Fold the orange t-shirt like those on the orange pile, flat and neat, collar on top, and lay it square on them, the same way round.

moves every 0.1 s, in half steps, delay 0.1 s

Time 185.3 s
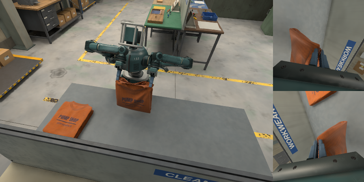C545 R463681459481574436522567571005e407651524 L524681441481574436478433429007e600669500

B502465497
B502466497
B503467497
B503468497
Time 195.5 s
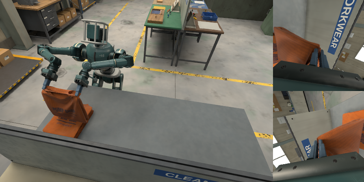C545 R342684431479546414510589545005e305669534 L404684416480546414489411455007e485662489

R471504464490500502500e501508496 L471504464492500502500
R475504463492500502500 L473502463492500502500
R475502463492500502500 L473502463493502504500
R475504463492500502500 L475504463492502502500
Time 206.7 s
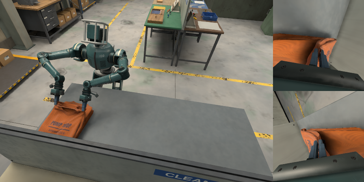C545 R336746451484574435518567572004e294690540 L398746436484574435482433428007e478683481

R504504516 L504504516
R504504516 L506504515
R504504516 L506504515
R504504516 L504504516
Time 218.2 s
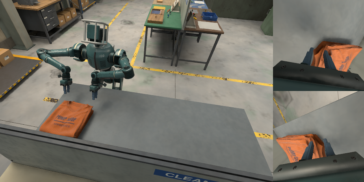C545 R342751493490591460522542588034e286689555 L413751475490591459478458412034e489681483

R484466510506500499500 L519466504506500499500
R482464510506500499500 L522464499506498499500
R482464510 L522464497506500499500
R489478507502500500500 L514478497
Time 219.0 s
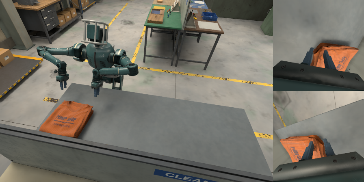C545 R338742495491593463522538590034e284687562 L418742475491593464477462410034e496678486

hold
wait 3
R510506483494500499497 L488506493495500503496
R521512468487498499500e510496473 L476510485487502507500
R525514465483496498500 L473512484486504510500
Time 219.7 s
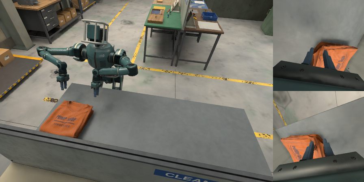C545 R340743492492591459522542588031e285686559 L415744474488591459478458412030e494678485

R525512465483496498500 L473512484486504511500
R525512465483496498500 L472512484486502510500
R525512465483496498500 L471512482486502510500
R523512466483496498500 L473512484486504511500e486508495
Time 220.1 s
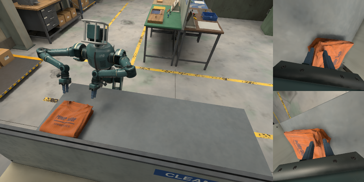C545 R345746484494585447520553583031e287688553 L409746470480585450479447418030e491682484

R525512465483496498500 L473510484486504511500
R525512465483496496500 L472510484486504510500
R522512470483496496500 L474510486486504510500
R514506482489498498500 L486506491491502506500
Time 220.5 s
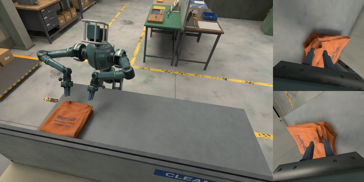C545 R350749476498577436519563576031e289692548 L403748466472577442481437425030e488684482

hold
hold
hold
hold
R502510491 L496508491
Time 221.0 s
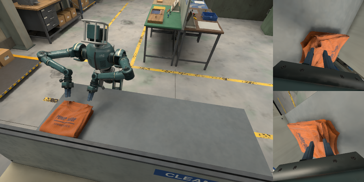C545 R351749476498576435519564575031e289692547 L402749466472576441482436426030e488685482

R506520482 L493514481
R507524478 L493518479
R506520480498498500500 L495516481
R504518483e509502486 L495514481
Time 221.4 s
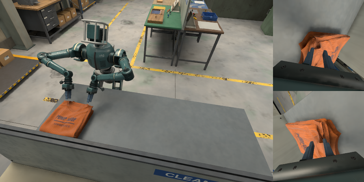C545 R352753472498576435519564575031e291694544 L401752462472576442482436425030e487687481

R502518483 L496514482
R501518485 L496514482
R499518488 L496514484
R497514488 L496512484
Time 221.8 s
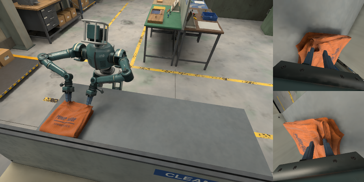C545 R353757468498576435518564574031e292695541 L400755458472576442482436425030e486689481

R497510486 L497508486
R499508488 L497506486
R499504488 L497504488
R497502488 L497502488
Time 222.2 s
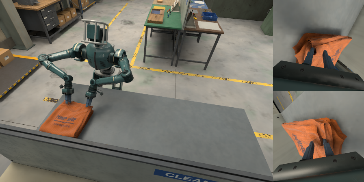C545 R352759465498576435518564574030e293696540 L400757455472576442482436425030e485690481

R498502490 L498502490
R499502494
hold
hold
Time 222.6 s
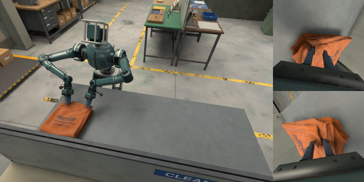C545 R352759464498576435518564574030e293696539 L399757454472576442482436425030e485691481

hold
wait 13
R497504497510500498500 L500502498504500499500
R497506495519502495500 L500504498508502500500
R497508495521502495500 L500506498510502500500
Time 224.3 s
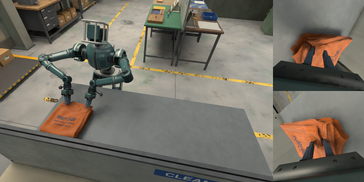C545 R352759464499580441520558579030e294695538 L399757453471578444481438424030e486690481

R497508495519500495500 L500506498510500498500
R497506497512500497500 L498502499506500499500
R498504499504500499500
hold
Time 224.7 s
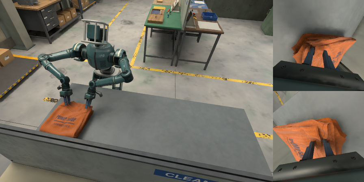C545 R351760463502586448521550584030e295694537 L399758453472581448481442421030e485690481

hold
R498504500500500500490 L500504502501500498470
R499506502500500500490 L503506503
R499506502500500502490 L501504504
R500504500500500502490 L501502504
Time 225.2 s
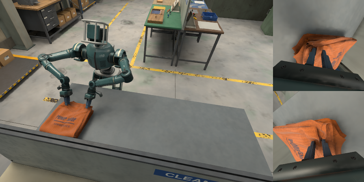C545 R351760464502586449521550584020e295694537 L399759454473581448480443421012e485690481

R500502498500500500491 L500502502
R500500500500500500495
R500500500
hold
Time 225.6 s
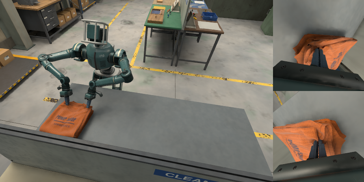C545 R351761464501586449521550584004e295694537 L400759454473581448480443421002e485690481

hold
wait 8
R501490504492500500500 L500492502496500501500e496492501
R504482507484498502500 L501484506492500502500e500486502
R504480509481498505500 L504482507488500503500
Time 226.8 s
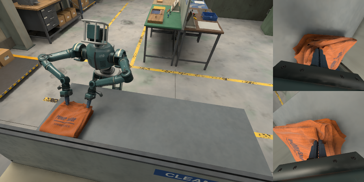C545 R351759464501584445521553582004e294694539 L400758454472580447480441422002e485689481

R502482510482500504500 L504486507488500503500
R503488512486500503500 L504490507492500502500
R503492514490500502500 L504494507494500501500
R503494514492500502500 L506496509
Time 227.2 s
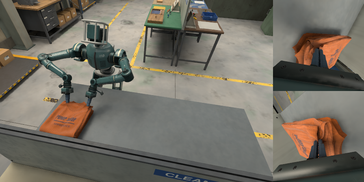C545 R352756467499576436518564575004e292695541 L400755456471576441481435426002e487689481

R503494514494500501500e497494505 L507496511496498501500
R501496514494500501500 L505496511494500501500
R501496514494500501500 L505498511496500501500
R502500510496500501500
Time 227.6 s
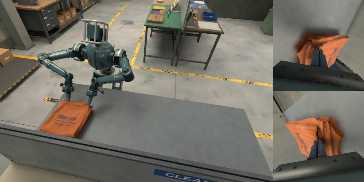C545 R352755470498573432518567572004e291695543 L402754459470573439482433428002e487689481

hold
hold
hold
L500500500498500500500
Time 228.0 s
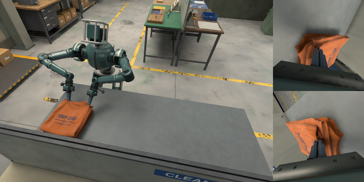C545 R353755470498572431518568571004e291695543 L402754459471573438482433428002e487689481

hold
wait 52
R500500502 L500500502
R502500510 L504500507
R502500518 L505502513
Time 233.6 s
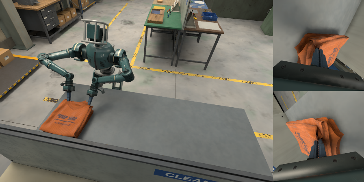C545 R353755471498572431518568571004e291695543 L402754459470573438482432429002e488689481

R503502520 L508502515
R502504518 L508502515
R502504516 L505504513
R501504514 L504506509498500500500
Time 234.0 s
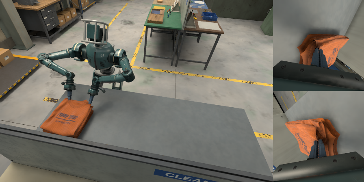C545 R354755475498572431518569571004e290696545 L403755463470572438482432429002e488690481

R503506512 L504506507
R502508508 L503508505
R501510506 L503510503
R501512506 L503512503
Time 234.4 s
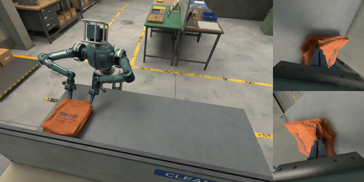C545 R354757477498572431518569571004e290697545 L404756464470572437483431429002e489691481

R501514506 L503514503
R501516504 L500516502
R500510502 L500510500
hold
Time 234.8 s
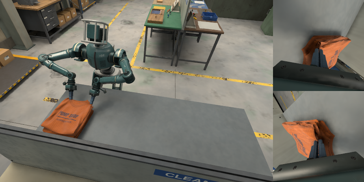C545 R354760478498572431517569571004e290699545 L404759464470572437483431430002e488693481

hold
hold
R498502500
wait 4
R500500500502502500522 L500500500500500500524
hold
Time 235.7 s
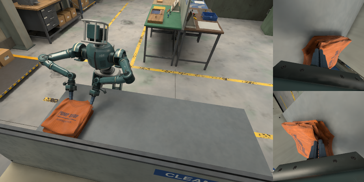C545 R354760478497572431518568571004e290699545 L404759464470572437483431430002e488693481

L500500500502500500500
R500500500500500502500
hold
R499498502 L502498501
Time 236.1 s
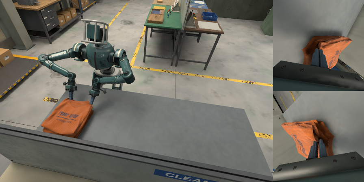C545 R354760478497573431518568571016e290699544 L404759465470573438482432429009e488693481

R499498506502500500500 L503498505
R500498510 L504498509502500500500
R502498516 L506498515
R501496522502500500500 L509496519
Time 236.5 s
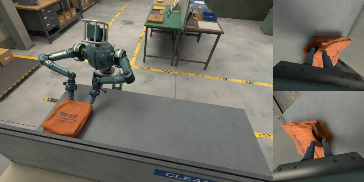C545 R354759480497573432518567572026e290699545 L405759466470573439482433428026e489693481

R499496523 L509496520502500500500
R497494521502500500500 L509496520e502490501
R493492520506502501500 L510492518505500497500
R491488521508502500500e496478511 L513488520509498494500
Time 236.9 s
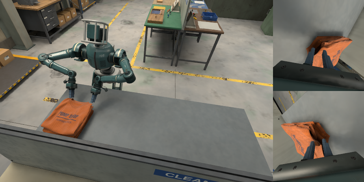C545 R354758485497575433518566573026e288698548 L407758471471574440482434427026e490691482

R486482520511502502500 L516482517509496494500
R482478521513502501500 L518478514509498494500
R480474519511502502500 L517476512509498494500
R477472518511504502500 L517472510511496493500
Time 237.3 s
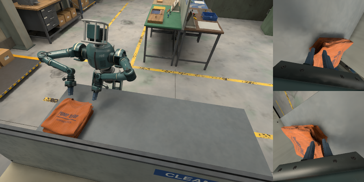C545 R350754489495580440519560578026e286693553 L411754474475579444480440423026e492686483

R475470514513504501500 L516470506513496493500
R472470513515504503500 L515472503512496491500
R470470511517504504500 L515470501512496489500
R467466510517504504500 L516468500512496489500
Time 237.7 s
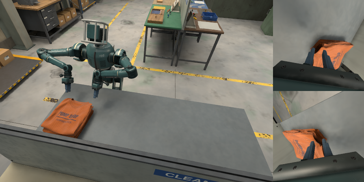C545 R345748493492586449520552583026e285688558 L415747476482586451479448417026e495680485

R467464510515504503500 L516464498512496491500
R469466509515504503500 L514464499512498491500
R481480505 L510478500509498494500
R492494500
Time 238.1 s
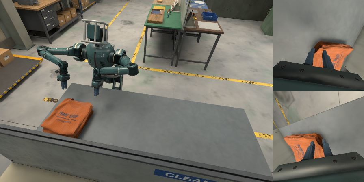C545 R338740495490591459522542588026e284686562 L418740475489591459478458412026e496676487

hold
hold
R498498467498500500481 L487500470496500501481
R497496435494500501500 L474498442494500501500e480496494
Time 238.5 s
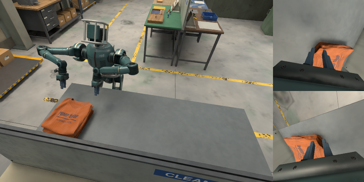C545 R337740494490591459522542588026e284686561 L418740475490591459478458412026e496676486

R496498423494500501500e516490457 L470498433494500501500
R495498427494500501500e519488458 L470496435492500502500
R495496429492500502500 L471498437492500502500
R495498429492500502500 L471500437492500502500
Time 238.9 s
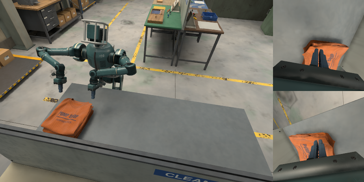C545 R336739478489589455521546586004e288684551 L411739460489588455479453414004e490677485

R493500430492500502500 L471500437492500502500
R492500430492500502500 L471498437494500501500
R492498432492500502500 L471498439494500501500
R492498434492500502500 L473498439492502502500
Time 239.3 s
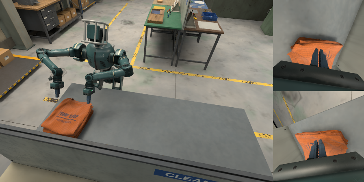C545 R335739462487586451521551584004e292684543 L405739446488586451479449416004e483679482

R493500436492500502500e521498468 L473500439492502502500
R493500438494500501500 L473502441493500504500
R493502438494500499500 L476502442493500504500
R491506438494500501500 L476504442494500501500
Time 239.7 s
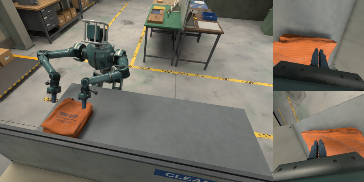C545 R333739448486584447520555581004e297685536 L399739432487583446480445419004e477682481

R490506439492500502500 L475506440494500501500
R492506440492500502500 L478508442492500502500
R492510442494500501500 L478508443492500502500
R492510442494500501500 L478510443494500501500
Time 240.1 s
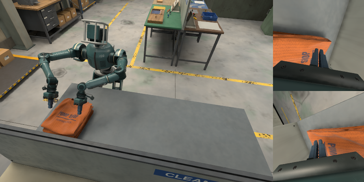C545 R331740434485581443520559579004e303688529 L394740419486581443480441422004e468686480

R490512443492500502500 L480512441495500503500
R491512445492498502500 L480512443493500504500
R491512447494500501500 L481512445492500502500
R490512451494500501500 L482512449494500501500
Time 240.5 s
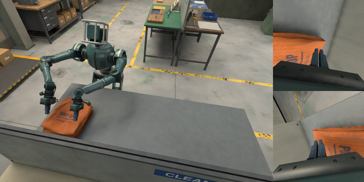C545 R329743421485578440519562576004e310692522 L389743406485578439481437424004e459691479

R495508470 L488506468496500501500
R498502490498500500500 L498502490
hold
hold
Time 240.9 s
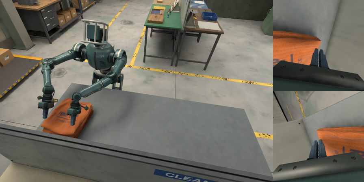C545 R328744416484577438519564575004e312693520 L387744401485577437481436426004e455693480

R496516493 L498514490502500500500
R494532485502500500500 L494530483504500501500
R495540481504500499500 L491538480504500501500
R495536481504500499500 L493534481504500499500
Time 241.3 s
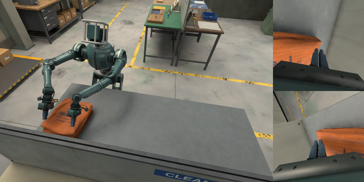C545 R327749414485578439519563575004e315697518 L387749398485578439481437424004e450698481

R497520488 L495518489
R500508498
R500500502500500500500
L500500502
